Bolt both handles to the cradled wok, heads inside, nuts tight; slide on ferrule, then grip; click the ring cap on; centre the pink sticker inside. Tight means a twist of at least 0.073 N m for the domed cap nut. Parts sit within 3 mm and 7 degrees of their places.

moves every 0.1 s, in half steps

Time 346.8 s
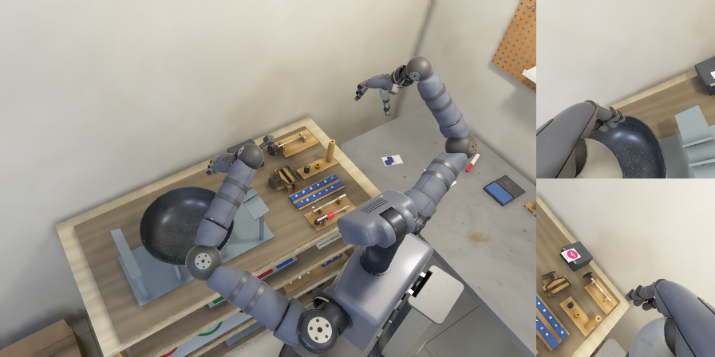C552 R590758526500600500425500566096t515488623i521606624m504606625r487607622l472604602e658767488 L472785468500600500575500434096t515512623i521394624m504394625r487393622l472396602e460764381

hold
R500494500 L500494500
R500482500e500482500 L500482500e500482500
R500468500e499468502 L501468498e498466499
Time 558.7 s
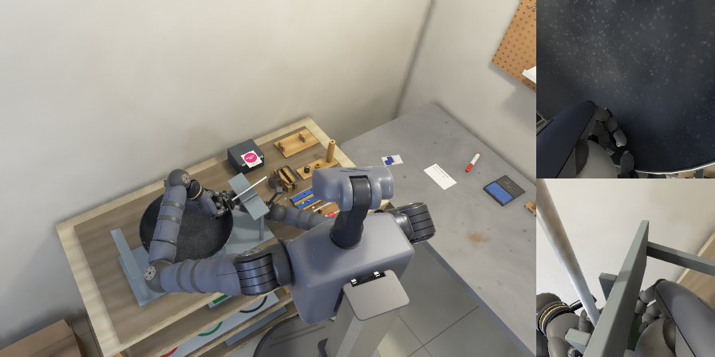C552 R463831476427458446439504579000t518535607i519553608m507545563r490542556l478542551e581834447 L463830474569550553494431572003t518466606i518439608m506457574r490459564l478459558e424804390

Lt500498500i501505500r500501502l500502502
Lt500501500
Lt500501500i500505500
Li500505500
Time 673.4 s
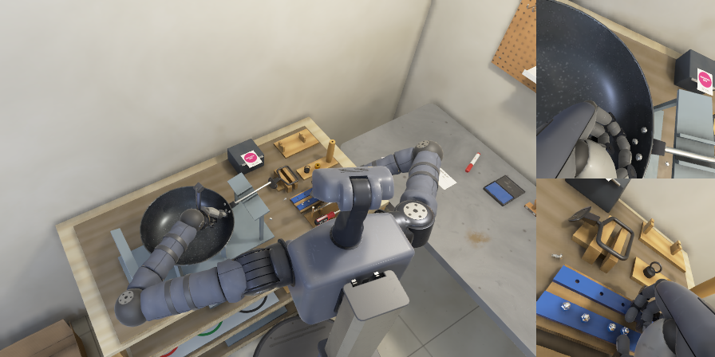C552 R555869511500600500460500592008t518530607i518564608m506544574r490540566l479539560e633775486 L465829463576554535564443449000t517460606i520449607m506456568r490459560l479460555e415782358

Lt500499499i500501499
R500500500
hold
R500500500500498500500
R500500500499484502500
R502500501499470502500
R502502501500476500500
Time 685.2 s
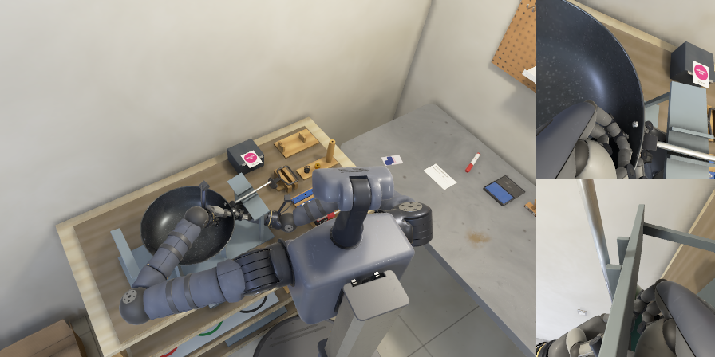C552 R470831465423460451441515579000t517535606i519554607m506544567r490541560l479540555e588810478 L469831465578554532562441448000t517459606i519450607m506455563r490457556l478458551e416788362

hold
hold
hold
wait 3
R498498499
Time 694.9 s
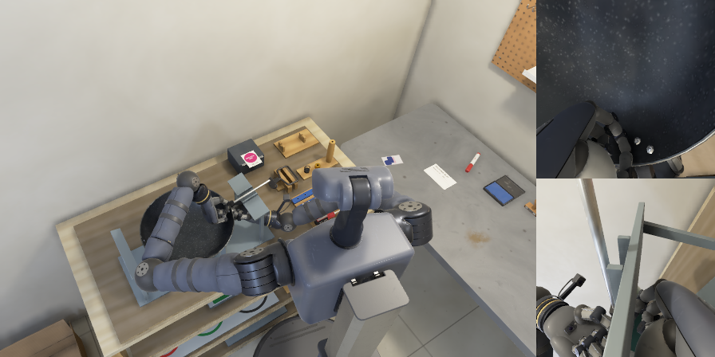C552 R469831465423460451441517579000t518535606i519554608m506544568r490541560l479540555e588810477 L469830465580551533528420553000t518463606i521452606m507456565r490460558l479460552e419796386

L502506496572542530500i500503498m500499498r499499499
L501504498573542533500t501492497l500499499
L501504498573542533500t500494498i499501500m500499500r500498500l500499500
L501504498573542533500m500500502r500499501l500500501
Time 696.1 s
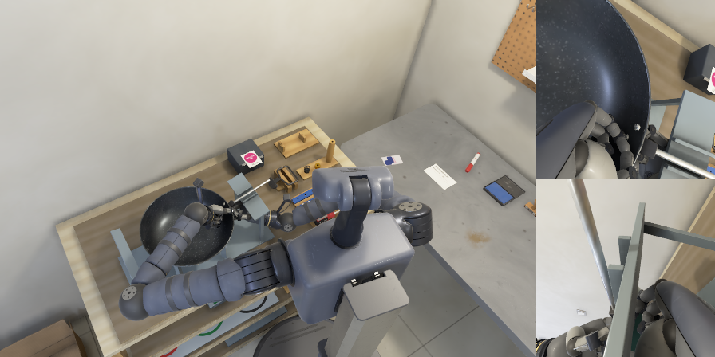C552 R469831465423460451441516579000t518535606i519554607m506544568r490541560l479540555e588810477 L469830465578550537562429465000t518463607i520451606m507456566r490458559l478459554e416787364

L502504496430460471500t500498499i500498501m500500502r500500502l500500501e505532568
Re497496503 L501502498413452463500t499501499i499492501m499499504r500501504l501502503
L503500499408448461500t499503500i498489502m499501506r500500504l500501503
Rt500503498i500499500 L503498497406448460500t499503500i498490502r500500502
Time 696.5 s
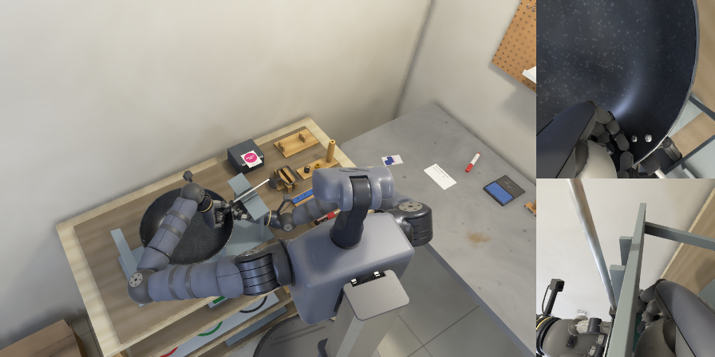C552 R469830465423459451441516579000t518535606i519554608m506544568r490541560l479540555e587809478 L469830465579550535541414531000t518465606i519444607m506456571r490459563l479461557e417793380

L503498497412450462500t500503500i499495501m500501504r500500502l500500502
L504498500437464474500
L505500502465482484500
L506500501485492493500t500501501r500501501l501500501
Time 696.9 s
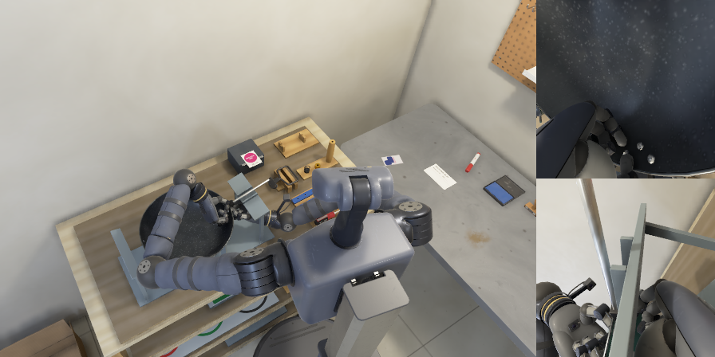C552 R469830465423460451442516579000t518536606i519554608m506544568r490541560l479540555e587809478 L469830465580550532510435575004t517467605i518440608m506457574r490459565l478461558e421797391

L504500500
Lr500501501
hold
Lt500497501i500504500
Lt500496501
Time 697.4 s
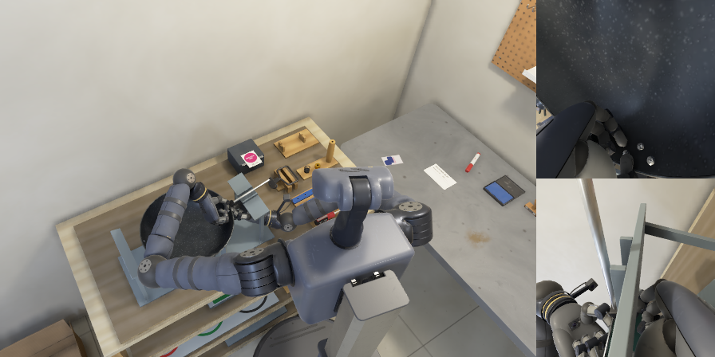C552 R469830465423460451441516579000t518536606i519554608m506544568r490541560l479540555e587809478 L469830465580550533509436576002t517466606i518441608m506457574r490460566l479461559e421797391

Li500505500
Lt500502500i500505500
Li500505500
Lt500502500i500501500
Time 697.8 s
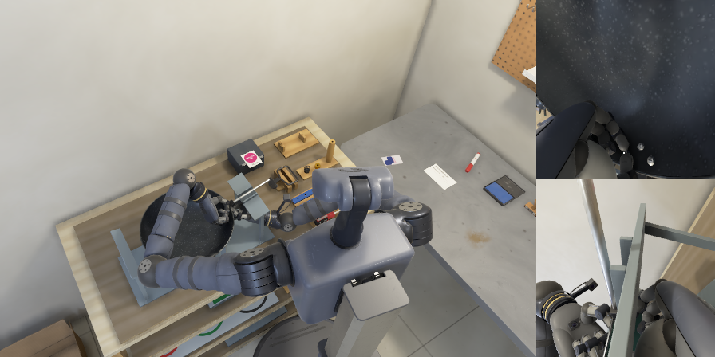C552 R469830465423460451441516579000t518536605i519554608m506544568r490541560l479540555e587809478 L469830465580550533509436576000t517466606i519446608m506457574r490460566l479461559e421797391

Lt500497499i500501499m500500499r500500499
L502500501t501494498i501502498m500500497r500500497l500500498
Lt501497499
Lt501497499i501504498m500500497r500500497l500500497
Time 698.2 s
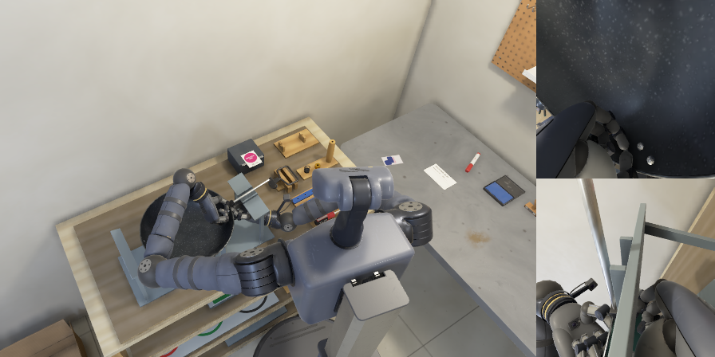C552 R469830465423460451441516579000t518536605i519554608m506544568r490541560l479540555e587809478 L469830465580550533509436576000t518464605i519446608m506457572r490460563l479461557e421797391

Lt500498500m500500497r500500497
Lm500500497l500499498
L503500499504504502500
L503502499529518513500m500499498r499499499l500499499
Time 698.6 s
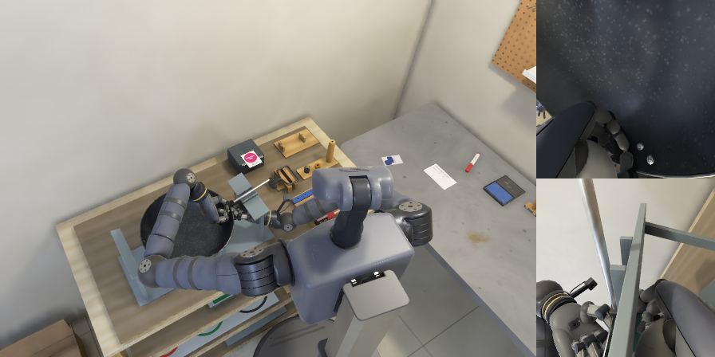C552 R469830465423460451441516579000t518536605i519554608m506544568r490541560l479540555e587809478 L469830465580550532512433574000t518464605i519446608m506457568r490460561l479460555e421797391

L501502498557532524500
L501502498570540529500
L501502498571542532500
L500502500573542533500
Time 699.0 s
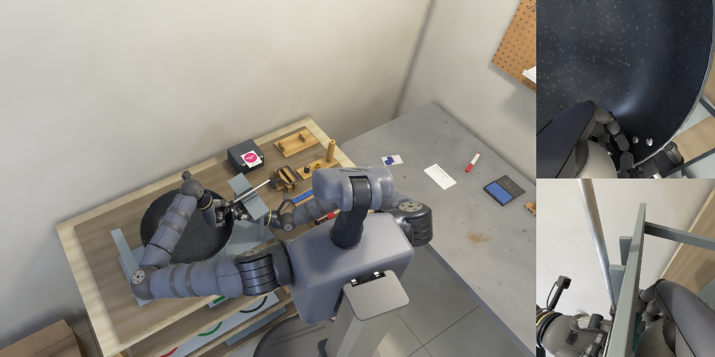C552 R469831465423460451441516579000t517536605i519554608m506544568r490541560l479540555e587809478 L469830465579551535544414525000t518465606i520447607m506456567r490459560l478459555e418794381

L502502501573542533500t500496499
L503502499573542533500
L501502498568540529500
L502500496542526519500i500502500
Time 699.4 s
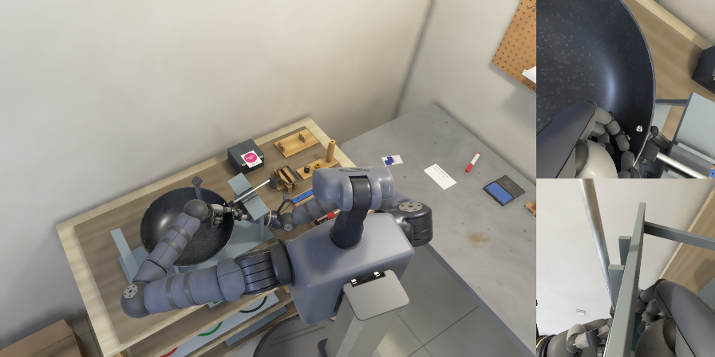C552 R469831465423460451441516579000t517536605i519554608m506544568r490541560l479540555e587809478 L469830465578550537561427469000t519465606i520448607m506456567r490459560l478459555e416788366

L503500497516510507500
L503502499504502502500t498496498
hold
L503502497495496498500t499497498
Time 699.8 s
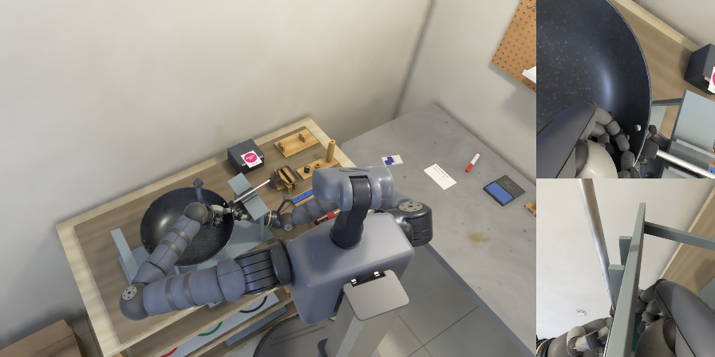C552 R469831465423460451441516579000t517536605i519554608m506544568r490541560l479540555e587809478 L469830465578550537561429466000t519465606i519448607m506456567r490459560l478459555e416787364

L502502496465480484500t500499500i500501500
L502500496434462472500t500501500i500499500
L501498498415452464500t500502500i500497500e510534586
L503498499410448462500t500504500i500496500
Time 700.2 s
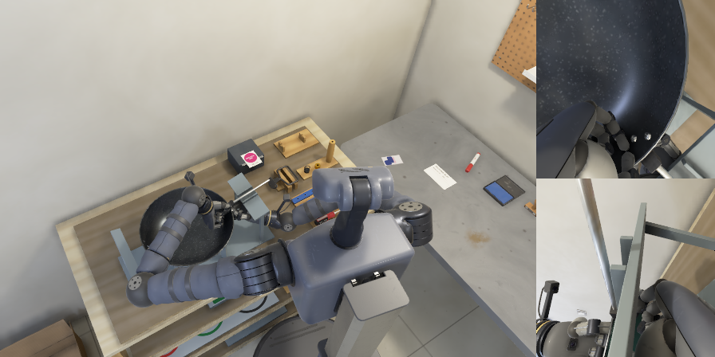C552 R469830465423459451441516579000t518536605i519554608m506544568r490541560l479540555e587809478 L469830465579550535545414522001t519466606i519446607m506456567r490459560l478459555e417792375

L503496499408448461500i499496500
L503496499412450462500t500503500
L504496500435464473500i500499500
L506498501465482484500
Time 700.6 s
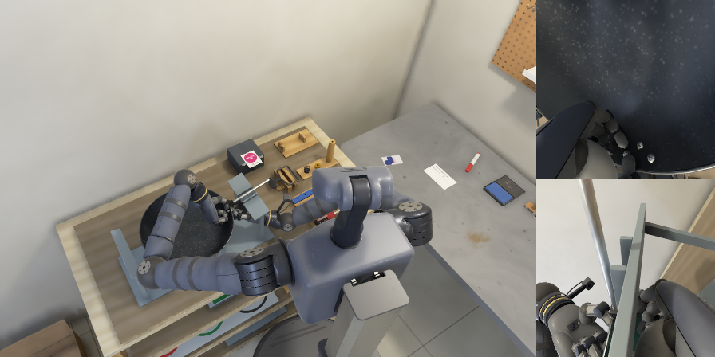C552 R469830465423460451441516579000t518536605i519554608m506544568r490541560l479540555e587809478 L469830465580550532511434574005t519469605i519443607m506456567r490459560l478459555e420797390

L504500500485492493500
L502500501496498498500t501502502
hold
hold
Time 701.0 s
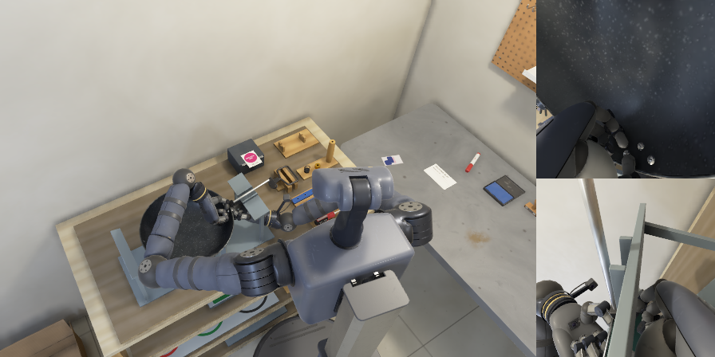C552 R469830465423460451441516579000t518536605i519555608m506544568r490541560l479540555e587809478 L469830465581550532509436576005t519469606i519443607m506456567r490459560l478459555e421798391

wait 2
R499498497
L500498500
Lt501502502
hold
R499500497
Lt500502501
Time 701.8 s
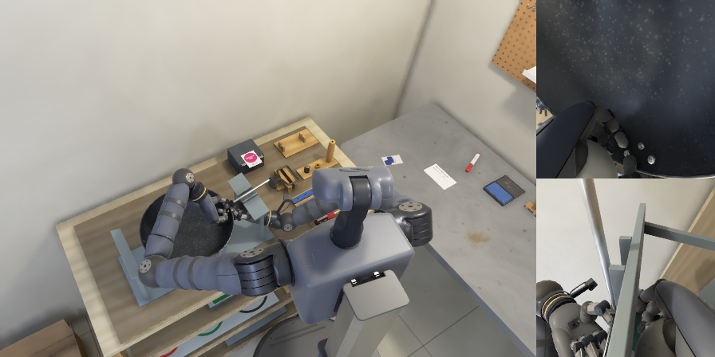C552 R469831465423460451441516579000t518536605i519555608m506544568r490541560l479540555e587809478 L469829465581550532509436576005t520469607i519443607m506456567r490459560l478459555e421797391

hold
hold
L506500496
Rt501502500 L511502496
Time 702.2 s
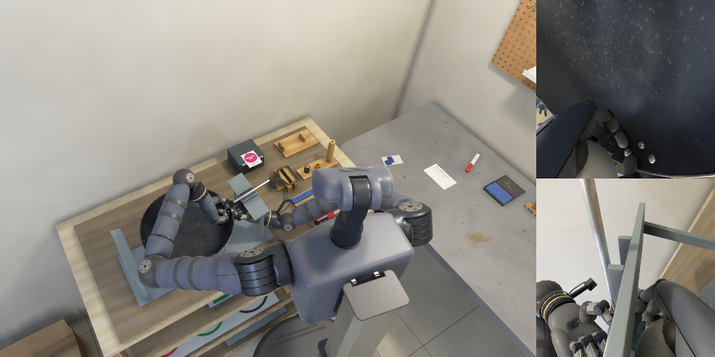C552 R469831465423460451441516579000t518536605i519554608m506544568r490541560l479540555e587809478 L470829464581550532509436576006t520470607i519443607m506456567r490459560l478459555e421797391

L510502498t499501500
L509502500
hold
hold
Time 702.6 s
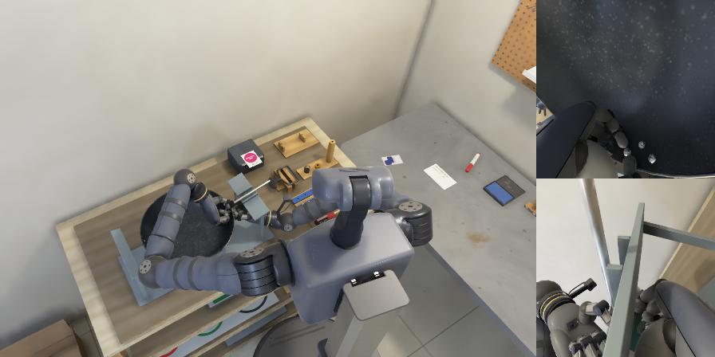C552 R469831465423460451441516579000t518535606i519554607m506544568r490541560l479540555e587809478 L470830464580550533509436576006t520470606i519443607m506456567r490459560l478459555e421798391

Lt499500501
hold
Lt497497501i500503501m500501507r500501506l501502505
Lt498495501i500504501
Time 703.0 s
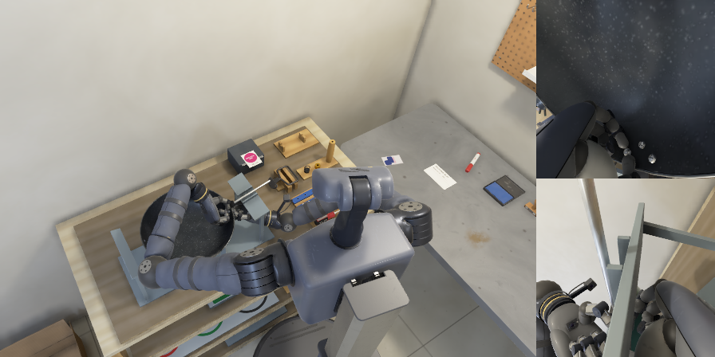C552 R469831465423460451441516579000t518535606i519554607m506544568r490541560l479540555e587809478 L470830464580550533509436576002t518468606i519444608m506457571r490460563l479461557e421798391

L503500497i500504500
Lt500496500i500502500
Lt500500499i500501499
Lt500498498i500503498m500500499r500499499l500499499
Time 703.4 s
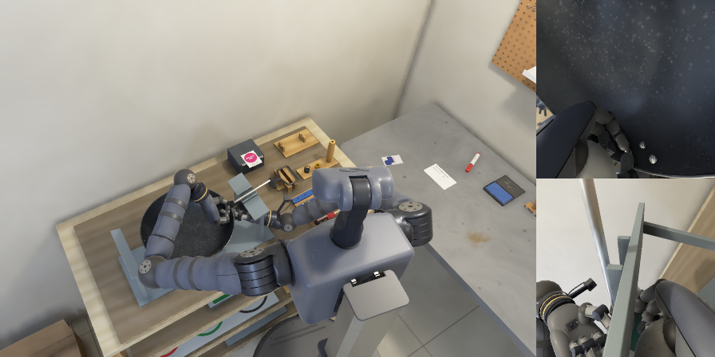C552 R469831465423460451441516579000t518536606i519554608m506544568r490541560l479540555e587810478 L470829464581550532509436576000t518466606i519446608m506457574r490460566l479461560e421798391

Lm500500497r500500497l500500498
Lt500497499i501504499l501500497
Lm500500497r500500497l501500497
Lm500500497r500499497
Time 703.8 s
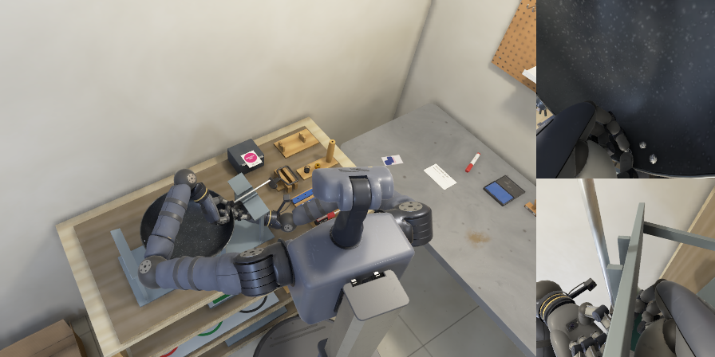C552 R469831465423460451441516579000t518536606i519554608m506544568r490541560l479540555e587809478 L470829464581550532509436576000t518465606i520447608m506457570r490460562l479461556e421798391

L503500499504504502500m500500497l500499498
L503502499529518513500
L503504499557532524500
L501502498570540529500
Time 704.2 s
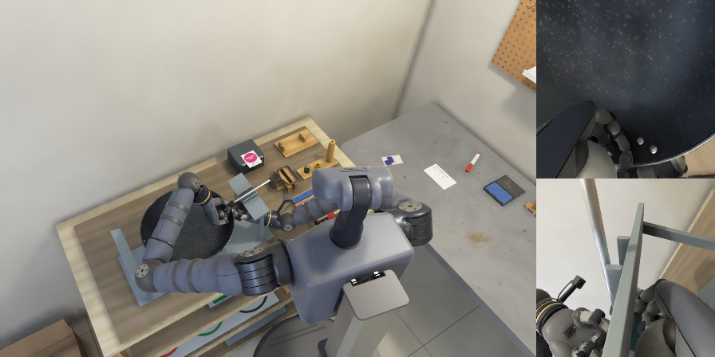C552 R469831465423460451441516579000t518536606i519554608m506544568r490541560l479540555e587810478 L470830464580550533528420553000t518464605i520448608m506457568r490459561l479460555e420797387

L501502498571542532500
L500502500571542532500
L502502501572542530500
L502502501572542530500
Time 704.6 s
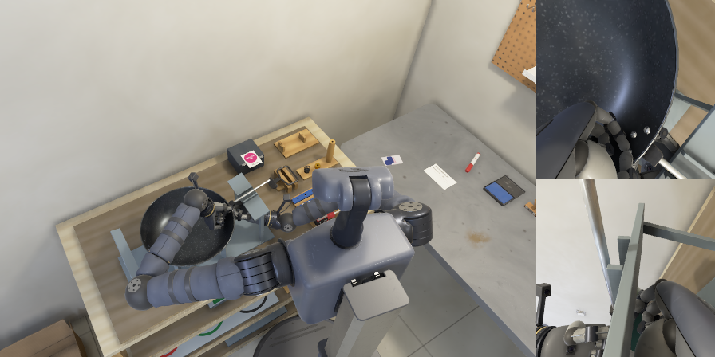C552 R469831465423460451441516579000t518536606i519554608m506544568r490541560l479540555e587810478 L470830465579550535556417494000t518464605i520448607m506457568r490459561l479460555e417792373

R499496497 L502500501568538529500
L503500499542524519500
L503500499515508507500
hold
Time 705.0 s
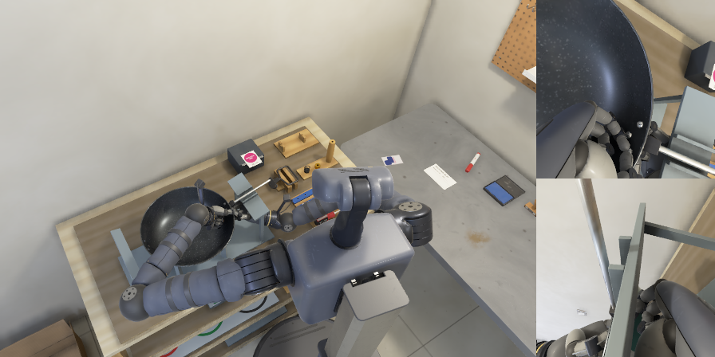C552 R469831465423460451441516579000t518536606i519554608m506544568r490541560l479540555e587809478 L470830465578550536562429465000t518464605i520448607m506457568r490459561l479460555e416787364

hold
L503500499465478484500i500502499r500499499
L501498498431458469500t500499500i500501500r500500499e506532569
L501498498413450463500t500501500i500499500r500501500
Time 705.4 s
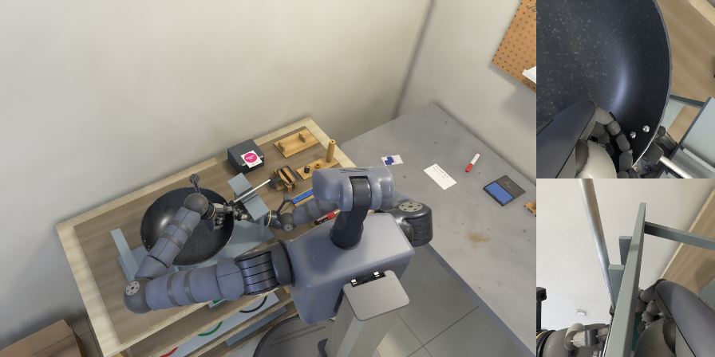C552 R469831465423460451441516579000t518536606i519554608m506544568r490541560l479540555e587809478 L470830464579550536553415501000t518464605i520448608m506457568r490459560l479460555e416791370

L503498499408448461500t500503500i500498500r500500501
L503496499404448459500t501504500i500496500
L503496499410450462500t501504501i500496500
L504496500435464473500
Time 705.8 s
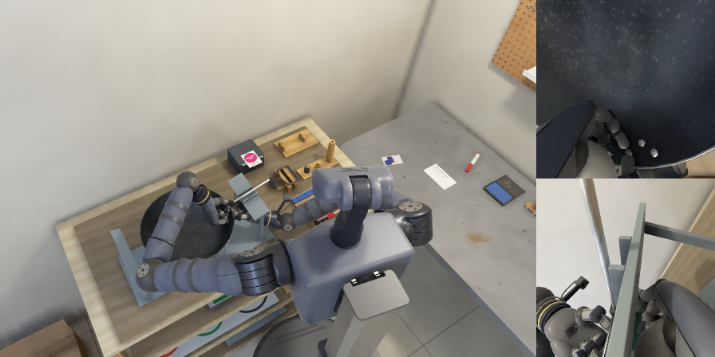C552 R469831465423460451441516579000t518536606i519554608m506544568r490541560l479540555e587809478 L470830464580550533516429568003t518469605i520444607m506457568r490459561l479460555e420797387

L504498500463480485500t500499500
L504500500484492493500
hold
hold
hold
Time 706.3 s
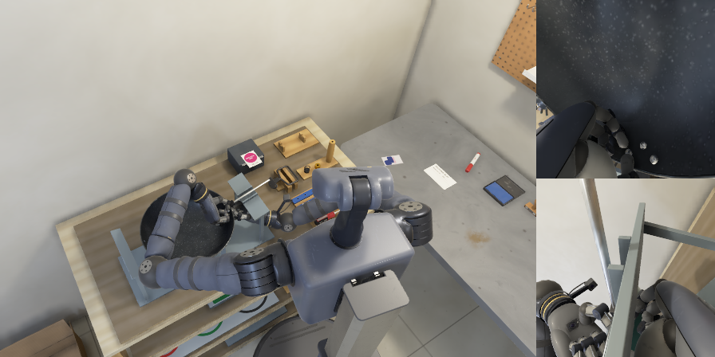C552 R469831465423460451441516579000t518536606i519554608m506544568r490541560l479540555e587809478 L470829464581550532509436577002t518467605i520443607m506457568r490459561l479460555e421798391

hold
hold
Li499499500
hold
Li499499501
Li500499501
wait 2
Lt499501501i499502501m500500506r500501505l500501505
Li500504501
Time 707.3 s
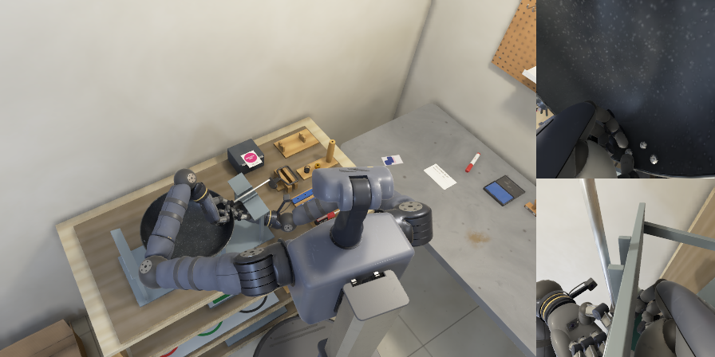C552 R469831465423460451441516579000t518536606i519554608m506544568r490541560l479540555e587809478 L470829464581550532509436577002t518467605i519443607m506457569r490459562l479460556e421798391

hold
Li501504500
Lt500498500i500500499
Lt500496499i500501498m500500498r500499498l501500498
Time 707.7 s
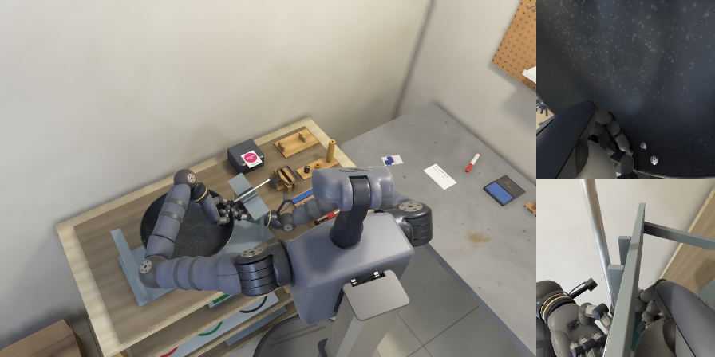C552 R469831465423460451441516579000t518536606i519554608m506544568r490541560l479540555e587809478 L470829464581550532509436577001t517468606i519447607m506457574r490460566l478461560e421798391

Lm500500497r500500497
Lt500497499i500503499m500500497r500500497l501500497
Lm500500497r500500497
Lm500500497l500500498
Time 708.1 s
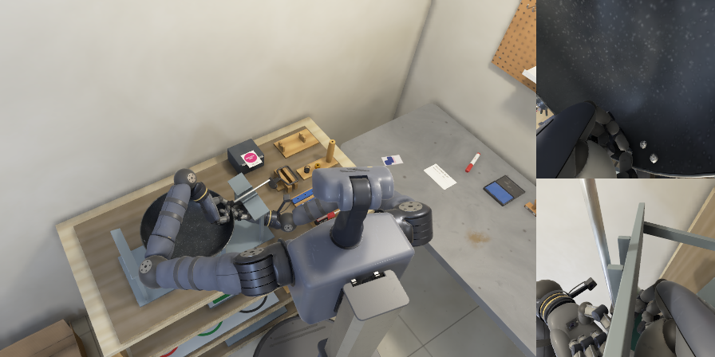C552 R469831465423460451441516579000t518536606i519554608m506544568r490541560l479540555e587809478 L470829464581549532509436576000t517465605i519447607m507457570r490460562l479461556e421798391

L503502499504502502500m500500497r500499498l500499498
L501504498527516512500
L501504498555532525500
L501504498567540530500
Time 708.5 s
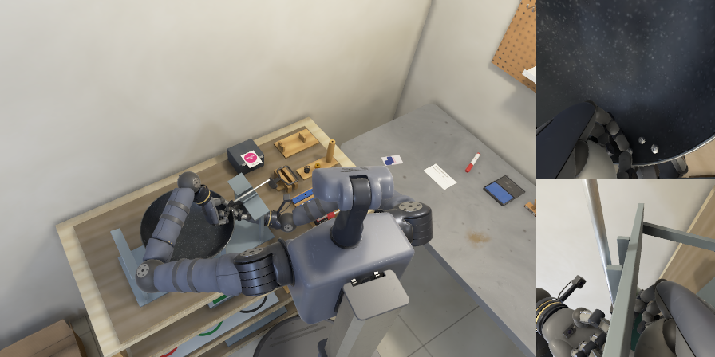C552 R469831465423460451441517579000t518536606i519555608m506544568r490541560l479540555e587809478 L470830464580551533528421554000t517464605i519447607m507457568r490459561l479460555e420797387

L501502498572542530500
L500502500572540530500
L500502500572540530500t501498500i501504499r499499499
L499500502572542530500
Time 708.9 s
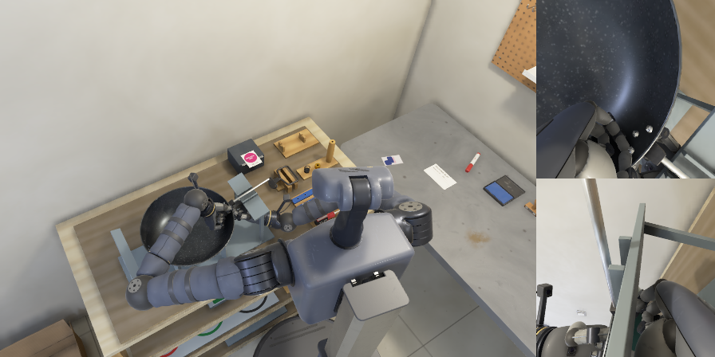C552 R469830465423459451441516579000t518536606i519555608m506544568r490541560l479540555e587809478 L470831464579550535555417495000t518463604i520449606m507457567r490459560l479460555e417793373

L501500503568540529500
L502498501546524521500t500498500l500500499
L503498499518508508500t500498500m500499498r500500498l500499498
Rt499502499i500498499 Lt500497500i500503499
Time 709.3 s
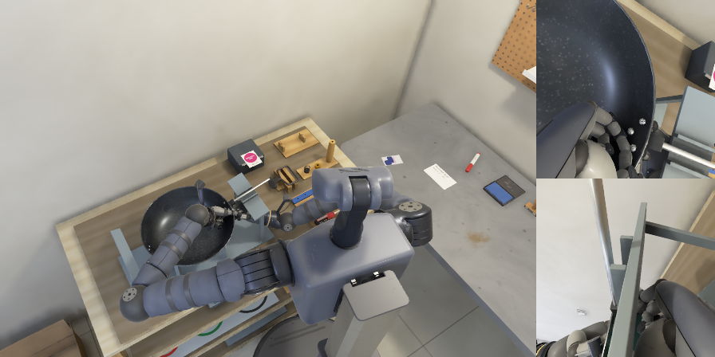C552 R469830465423460451441516579000t518537606i519555608m506544568r490541560l479540555e587809478 L470831464578550537562430465000t518462605i520450606m507456566r490458559l478459553e416788363

L504498502t500497499i500504498m500499498r500499498
Lt500496498i500505498m500500498l500500499
Lt500496498i501505498m500500498r500499499l500499499
R501500498500500500500 L501500498500500500500r500499498l500499499
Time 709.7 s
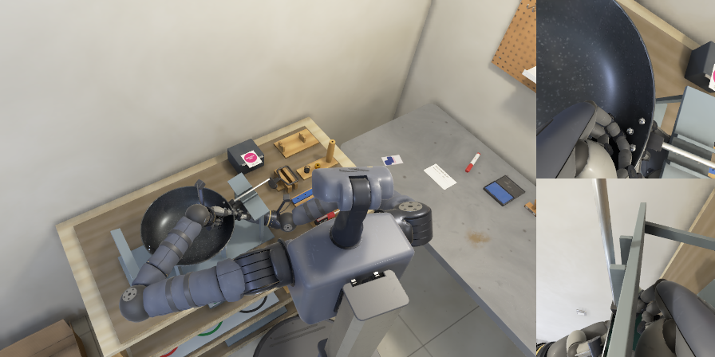C552 R469830465423460451441516579000t517537605i519555608m506544568r490541560l479540555e587809478 L470831464578550537562430465000t518461605i520450607m507456564r490457557l478458552e416788363

hold
L502498501t501495498m500499499l500500499
R500498500
hold
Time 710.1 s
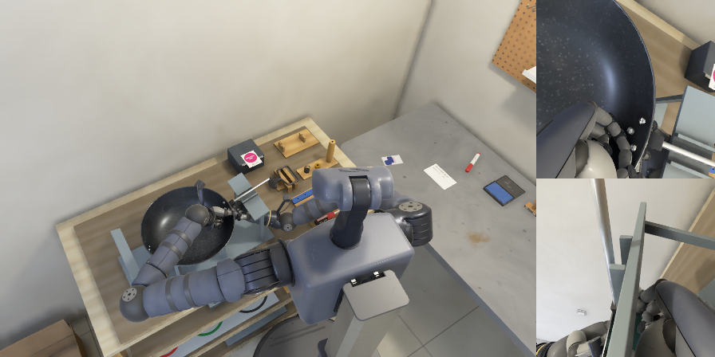C552 R469830465423460451441516579000t517537605i519555608m506544568r490541560l479540555e587809478 L470831464578550537562430465000t518461605i520450607m507455563r490457556l478458551e416787363

hold
hold
Lt500499500i500501500l501500500
Lt500500499m500501501r500501501l501500501
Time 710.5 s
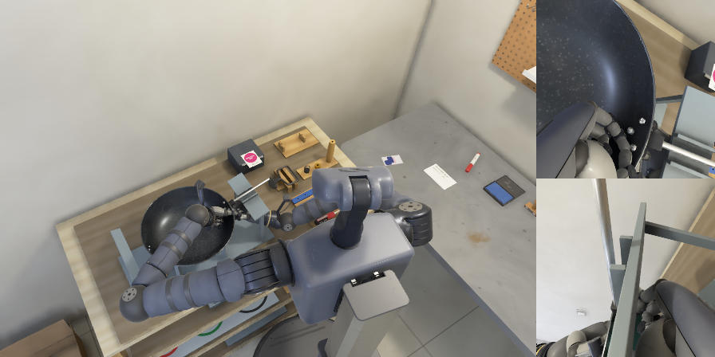C552 R469830465423460451441516579000t517537605i519555608m506544568r490541560l479540555e587809478 L470830464578550537562430465000t518461606i520450607m507455563r490457556l478458551e416787363

Lt500502500i500497500m500501504r500501502
L500498500t500504500i499492500m500502507r500502506l501502505
L498498499t500505501i499490501m500501508r500502508
L496498498i498492501m500501507l500501503
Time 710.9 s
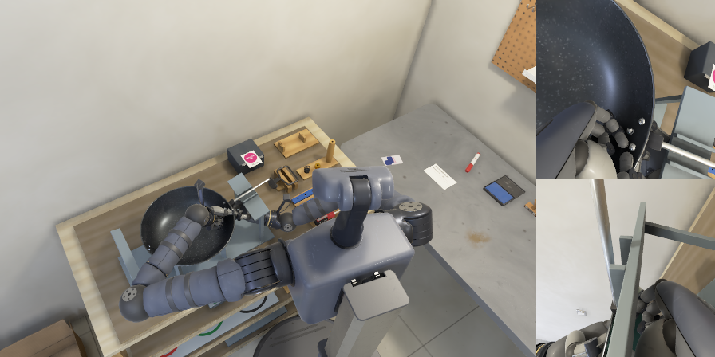C552 R469830465423460451441516579000t517537605i519555608m506544568r490541560l479540555e587809478 L470830464578550537562430465002t518466606i519441608m507457571r490460563l479460556e416787363

L496498498m499500505r500501504l500500502
L496498498r500500502
L496498498l500500502
Li500501500
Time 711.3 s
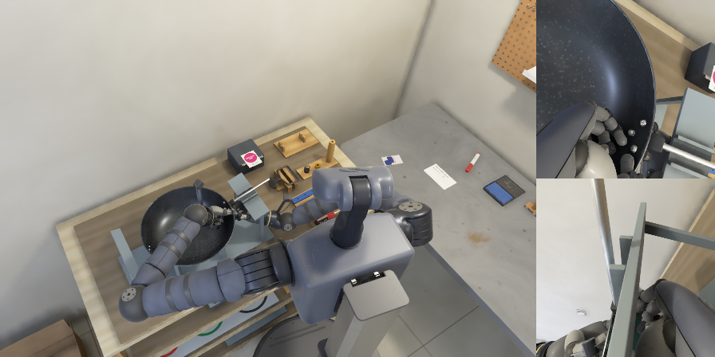C552 R469830465423460451441516579000t517537605i519555608m506544568r490541560l479540555e587809478 L469830464578550537562430465004t517467606i518439608m506457574r490460566l478460558e416786363

L499500497l500500502
hold
hold
Li500501500l501501501
L499498497503504503500t500495500i501506500
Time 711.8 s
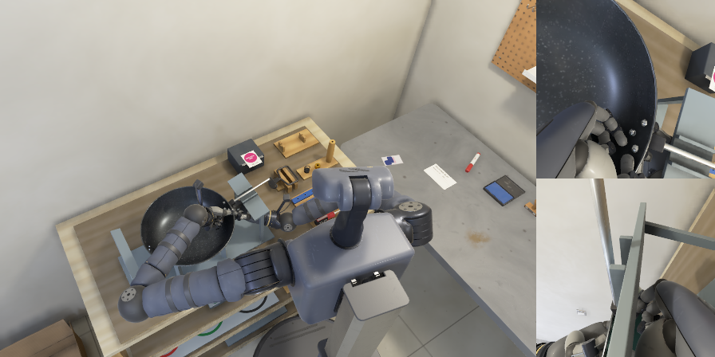C552 R469830465423460451441516579000t517537605i519555608m506544568r490541560l479540555e587809478 L469830464578550537562430465004t517467606i518439608m506457574r490460566l478460559e416786362

L497496497507508508500
L495496496513512510500i501506499
L494496495515514511500i501506499
L494496495513512510500
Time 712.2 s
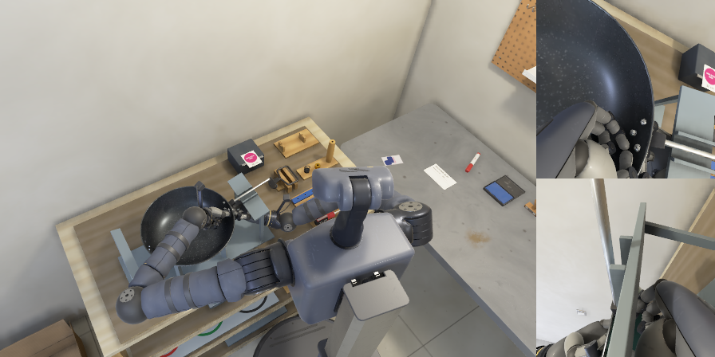C552 R469830465423460451441516579000t517537605i519555608m506544568r490541560l479540555e587809478 L467829463578553534563437454000t518462606i519446608m506457574r490460566l479461560e415783360

L495496496509510509500t500499500i500503500
Lt500497500
Lt500496500
Lt500495500
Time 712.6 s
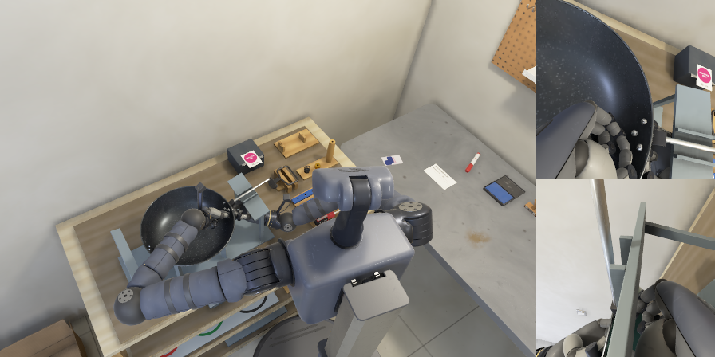C552 R469830465423460451441516579000t517537605i519555608m506544568r490541560l479540555e587809478 L467829462577555533563442449000t517460607i519448609m506457574r490460566l479461560e415781359

L501500498502500501500t500498498i500503498m500500499r500500499l500500499
Lm500500497r500500497l500500498
Lt501498498l500500497
Lm500500497r500500497
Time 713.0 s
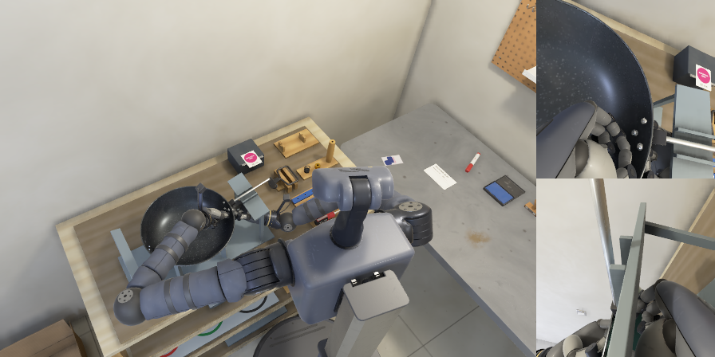C552 R469830465423460451441516579000t517537605i519555608m506544568r490541560l479540555e587809478 L467829462577555534563442449000t517460606i519449608m506457572r490460563l479461557e415781359

Lm500500497r500499498l500499498
R502500501 Lt500498499r500499498l500499498
Lm500499498
R502500501 Li500502499
R504500500 Lm500500499r500500499
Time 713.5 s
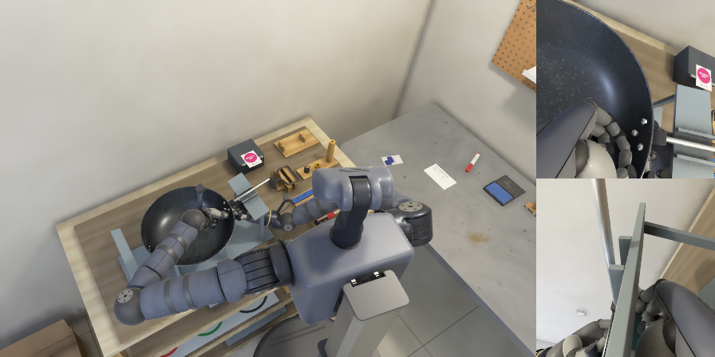C552 R469831465423460451441516579000t517537605i519555608m506544568r490541560l479540555e587809478 L467829462577555534563442449000t517460606i519449608m506456568r490459561l478460555e415781358

hold
R502500501 L502498501
R502500501 Li500501499
hold
